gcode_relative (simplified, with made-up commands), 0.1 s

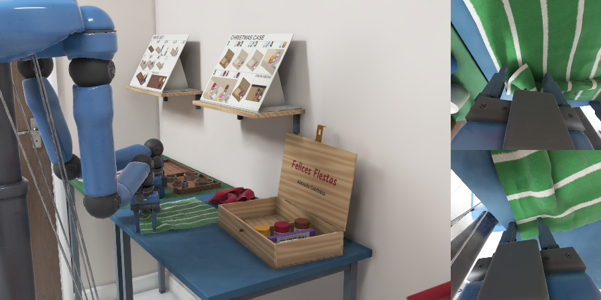R 334 -5 13, 1 0 -100, 89 -46 1, 46. L 472 157 23, 0 0 -100, -52 -85 0, 76. Base. Camera -522 -1534 662, 61 77 -21, 78 -62 -1

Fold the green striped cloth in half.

T1 G91 G1 X2.5 Y-1.7 Z-0.1 A0.2 B0.1 C0.0 S23.8
T2 G91 G1 X-0.1 Y0.0 Z-0.3 A0.0 B0.0 C0.0 S36.3
